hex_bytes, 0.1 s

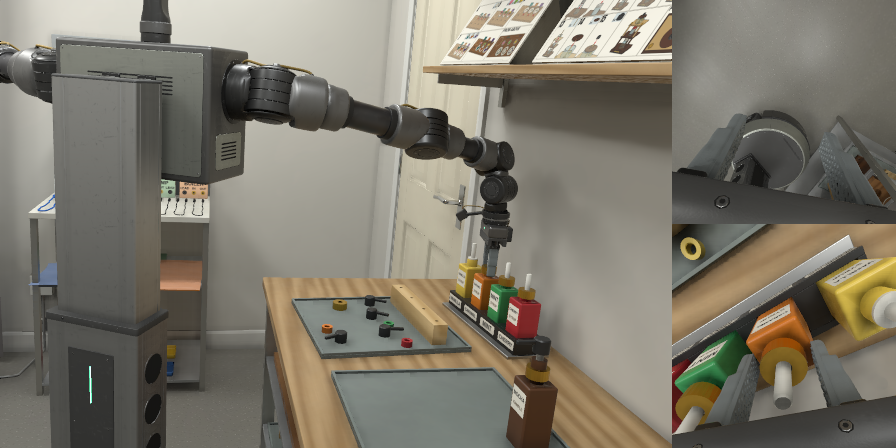R 429 449 1570, 0 100 0, 4 0 100, 48. L -739 364 1881, 0 100 0, 89 0 47, 68. Base. Camera 598, 2 22 97, 100 -7 0

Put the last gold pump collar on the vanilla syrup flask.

87780379B8058036DF7CA80080080080080080062E800800800
